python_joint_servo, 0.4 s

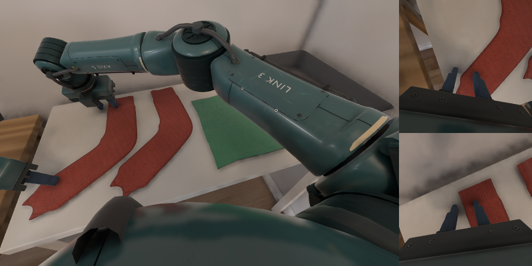R joints 95 -13 -104 46 -100 77 -102, 604 75 817, 39 -13 -91, -27 -96 2, 36. L joints 122 65 -127 130 -94 60 -151, 394 224 817, 25 -18 -95, -57 -82 0, 36. Torso joints 246. Base. Head -23 49. Camera 101 -30 1171, 60 -25 -76, -39 -92 0
right.servo_j([1.653, -0.226, -1.814, 0.808, -1.753, 1.348, -1.783])
right.gripper.move(0.036)
left.servo_j([2.127, 1.135, -2.225, 2.270, -1.634, 1.042, -2.637])
left.gripper.move(0.036)
torso.move(0.246)
base.move(0.000, 0.000, 0.000)
head.move(-0.400, 0.861)

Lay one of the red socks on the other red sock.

right.servo_j([1.651, -0.216, -1.817, 0.821, -1.756, 1.345, -1.779])
right.gripper.move(0.012)
left.servo_j([2.121, 1.127, -2.224, 2.275, -1.643, 1.037, -2.619])
left.gripper.move(0.012)
head.move(-0.397, 0.860)
